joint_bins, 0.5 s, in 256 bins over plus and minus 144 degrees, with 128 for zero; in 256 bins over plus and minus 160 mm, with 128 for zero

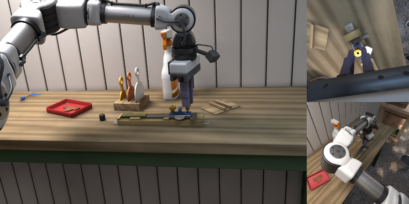R joints -67 109 96 99 -108 -82 -163, 736 151 67, 0 0 -100, -73 -68 0, 17. Torso joints 529. Base. Camera 342 -650 401, 32 88 -35, 92 -37 -9

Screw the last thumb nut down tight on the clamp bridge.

128 127 128 128 129 128 133 26 128 128 128 128
